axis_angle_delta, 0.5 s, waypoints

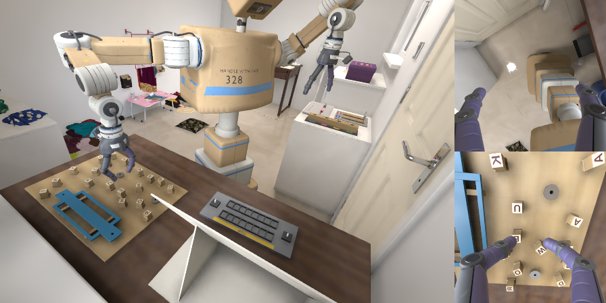R 174 -536 824, 0 1 -100, -47 88 1, 38, tips 0 -28 146, 0 27 146. L 310 200 1089, 0 0 -100, 0 -100 0, 126, tips 0 75 146, 0 -74 147. Base. Camera 802 -574 1292, -68 50 -54, 54 84 10

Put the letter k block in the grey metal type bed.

right position: -7.3 -10.1 -1.9; rotation: -0.03 -0.03 1.00 6.9; gripper: 3.8; thumb: 0.0 0.0 0.0; index: 0.0 0.0 0.0
left position: 0.0 -0.1 0.0; rotation: -0.35 -0.93 -0.08 0.1
